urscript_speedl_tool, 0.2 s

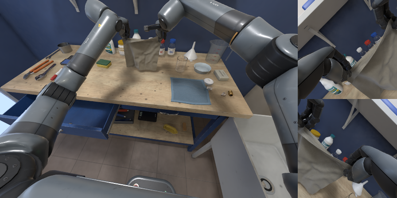R 61 243 650, 5 93 37, -9 -37 93, 0, tips 17 43 121, 24 57 124, 6 57 123, -13 54 121. L -132 241 679, 5 93 38, -34 37 -86, 0, tips 17 -43 122, 24 -56 124, 6 -55 123, -13 -51 121. Camera 628, 0 76 65, 100 0 0

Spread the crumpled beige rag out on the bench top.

speedl(in_tool([0.043, -0.198, 0.043, 0.00, 0.00, 0.00]), a=5) # right
rq_move(255) # right
set_thumb([0.000, 0.000, 0.000]) # right
set_index([0.000, 0.000, 0.000]) # right
set_middle([0.000, 0.000, 0.000]) # right
set_ring([0.000, 0.000, 0.000]) # right
speedl(in_tool([0.042, 0.195, 0.042, -0.04, 0.01, 0.00]), a=5) # left
rq_move(255) # left
set_thumb([0.000, 0.000, 0.000]) # left
set_index([0.000, 0.000, 0.000]) # left
set_middle([0.000, 0.000, 0.000]) # left
set_ring([0.000, 0.000, 0.000]) # left
